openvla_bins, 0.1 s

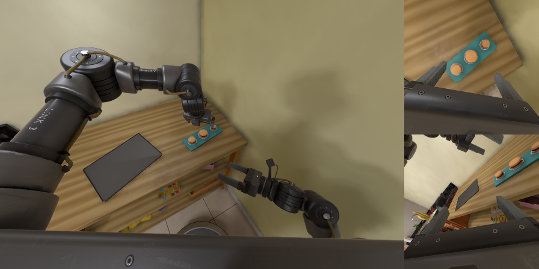R 97 140 522, -85 -28 45, 50 -14 86, 110. L -7 -58 665, 11 27 96, 97 20 -17, 110. Base. Camera 647, 0 -64 -77

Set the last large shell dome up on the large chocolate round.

128 128 128 128 128 128 255 128 128 128 128 128 128 255 128 128 128
